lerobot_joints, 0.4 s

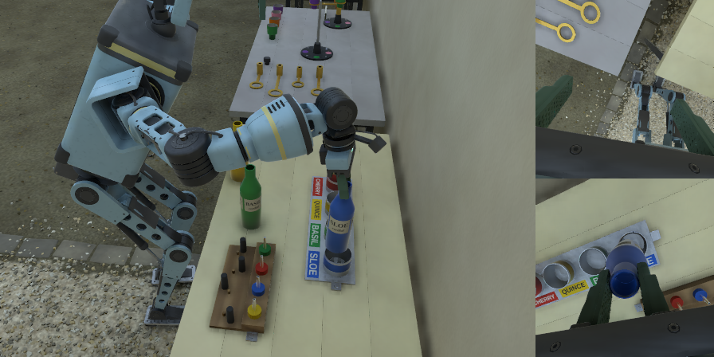R joints 136 63 -91 75 -92 96 -150, 575 -512 257, 19 -6 -98, -32 -95 0, 28. L joints 16 135 34 103 135 -92 33, 422 326 379, 0 0 -100, 0 -100 0, 110. Torso joints 373. Base. Camera 347 -1322 945, 5 78 -63, 100 -6 1
{"right_j1.pos": 136.4, "right_j2.pos": 62.9, "right_j3.pos": -90.6, "right_j4.pos": 75.1, "right_j5.pos": -92.2, "right_j6.pos": 96.1, "right_j7.pos": -149.6, "right_grip.pos": 26, "left_j1.pos": 15.5, "left_j2.pos": 134.5, "left_j3.pos": 34.5, "left_j4.pos": 103.1, "left_j5.pos": 135.0, "left_j6.pos": -91.8, "left_j7.pos": 33.3, "left_grip.pos": 100, "t1.pos": 373.1, "forward.pos": 0.0, "left.pos": 0.0, "turn_left.pos": 0.0}

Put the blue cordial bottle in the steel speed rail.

{"right_j1.pos": 136.2, "right_j2.pos": 63.2, "right_j3.pos": -90.6, "right_j4.pos": 74.0, "right_j5.pos": -93.1, "right_j6.pos": 96.0, "right_j7.pos": -150.3, "right_grip.pos": 21, "left_j1.pos": 15.5, "left_j2.pos": 134.5, "left_j3.pos": 34.5, "left_j4.pos": 103.1, "left_j5.pos": 135.0, "left_j6.pos": -91.8, "left_j7.pos": 33.3, "left_grip.pos": 100, "t1.pos": 373.1, "forward.pos": -0.1, "left.pos": -0.2, "turn_left.pos": 0.0}
